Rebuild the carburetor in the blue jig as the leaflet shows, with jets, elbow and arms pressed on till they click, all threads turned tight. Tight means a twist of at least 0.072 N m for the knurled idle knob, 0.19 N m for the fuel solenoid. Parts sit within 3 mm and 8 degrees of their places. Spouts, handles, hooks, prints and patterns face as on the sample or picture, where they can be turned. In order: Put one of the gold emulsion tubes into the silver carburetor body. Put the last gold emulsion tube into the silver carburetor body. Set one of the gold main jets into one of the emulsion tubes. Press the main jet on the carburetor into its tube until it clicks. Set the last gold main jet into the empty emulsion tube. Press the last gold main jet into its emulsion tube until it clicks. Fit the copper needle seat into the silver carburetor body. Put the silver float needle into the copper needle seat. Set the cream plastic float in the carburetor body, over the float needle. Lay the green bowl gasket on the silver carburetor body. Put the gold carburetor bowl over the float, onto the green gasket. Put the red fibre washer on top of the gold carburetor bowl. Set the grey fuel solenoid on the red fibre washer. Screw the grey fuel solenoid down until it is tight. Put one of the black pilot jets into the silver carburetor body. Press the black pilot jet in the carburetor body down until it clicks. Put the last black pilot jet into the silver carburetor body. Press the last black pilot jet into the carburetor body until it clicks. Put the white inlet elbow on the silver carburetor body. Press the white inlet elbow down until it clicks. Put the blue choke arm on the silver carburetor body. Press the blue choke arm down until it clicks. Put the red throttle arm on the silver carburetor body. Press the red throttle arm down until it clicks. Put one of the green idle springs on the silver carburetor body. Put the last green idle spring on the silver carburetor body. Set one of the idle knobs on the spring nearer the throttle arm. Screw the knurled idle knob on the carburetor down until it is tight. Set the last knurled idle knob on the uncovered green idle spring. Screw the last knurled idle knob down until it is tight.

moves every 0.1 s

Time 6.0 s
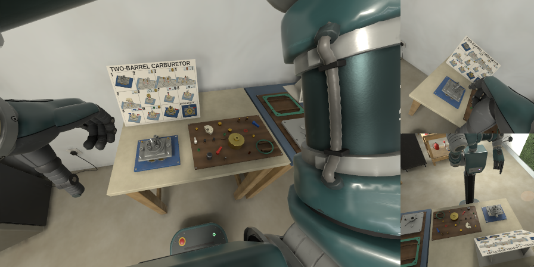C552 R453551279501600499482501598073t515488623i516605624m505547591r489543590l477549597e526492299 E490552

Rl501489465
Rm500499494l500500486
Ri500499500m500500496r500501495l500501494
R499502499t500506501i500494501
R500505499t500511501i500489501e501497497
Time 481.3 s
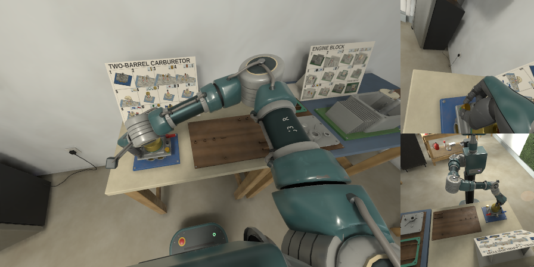C552 R438617314500600500411500546003t516534624i516558625m507545563r490543556l478542551e537544326 E490552

Rt500499500i501501500
Rt500499499i500501499
Rt499499499i500501499
Rt499493500i500508500m500499504r500499502l500499501
Rt499492500i499510501m500498507r500498506l501498505
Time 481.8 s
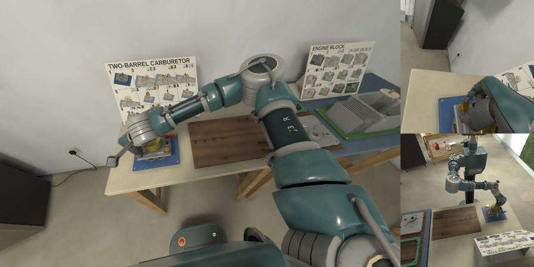C552 R439617315500600500411500546008t515530624i517562624m507545563r490543556l478542551e537544325 E490552

Rt500494501i499507501m500498508r500499504l500499504
Rt500498500i499502500m499500506r500497504l501498504
Rt500501500m499501504r500498504l501498503
Rt500501500m500500502l501499503
Rm500500502
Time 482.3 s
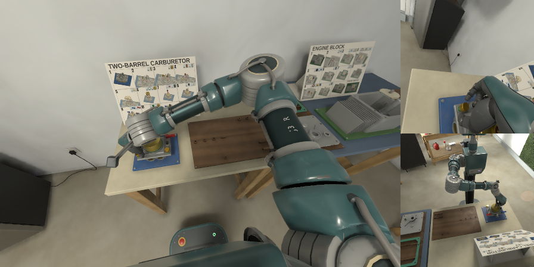C552 R439617315500600500411500546017t515524624i516570625m506543573r490540564l479539558e537544325 E490552

Rr500500502l500500501
R500498499l500500501
R500494499l500500501
R499487499r500501501
R499478498
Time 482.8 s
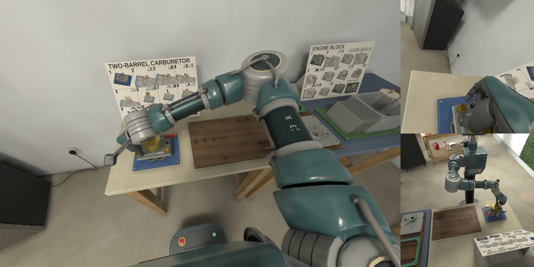C552 R439613315500600500411500546017t515524624i516570625m506543574r490540566l479539559e538542325 E490552

R498469495
R495462490e497473495
R491460483
R486463475
R485469472
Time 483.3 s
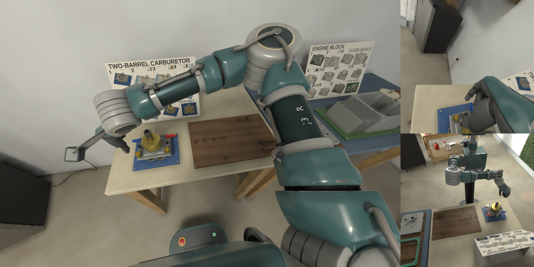C552 R434594307500600500411500546017t515524624i516570625m506543574r490540566l479539559e535530323 E490552

R487476476
R491483483
R494489489
R497494494
hold
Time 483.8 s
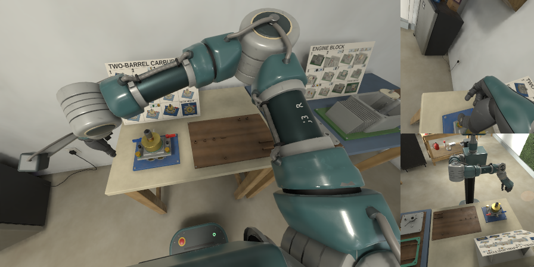C552 R431587301500600500411500546017t515524624i516570625m506543574r490540566l479539559e529525320 E490552

hold
hold
hold
hold
hold
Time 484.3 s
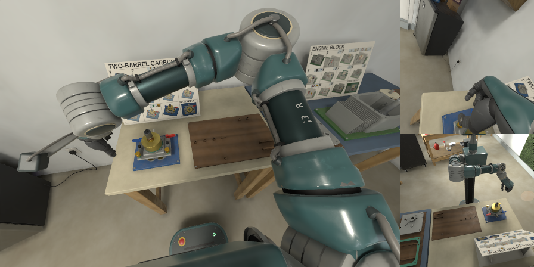C552 R431587301500600500411500546017t515524624i516570625m506543574r490540566l479539559e529525320 E490552

hold
hold
hold
hold
hold
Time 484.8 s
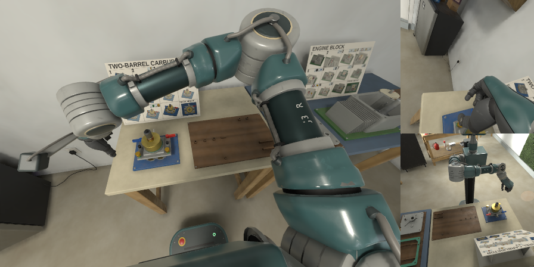C552 R431587301500600500411500546017t515524624i516570625m506543574r490540566l479539559e529525320 E490552

done
